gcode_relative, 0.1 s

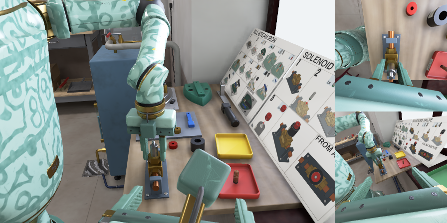R 435 -249 236, 17 92 -36, 98 -20 -4, 110. L 376 71 76, 0 1 -100, 98 -18 0, 33. Camera 421 -467 465, -1 90 -45, 100 -1 -5

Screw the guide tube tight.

T2 G91 G1 X0.4 Y-0.2 Z-0.2 A-0.1 B0.0 C-12.8 S0.0
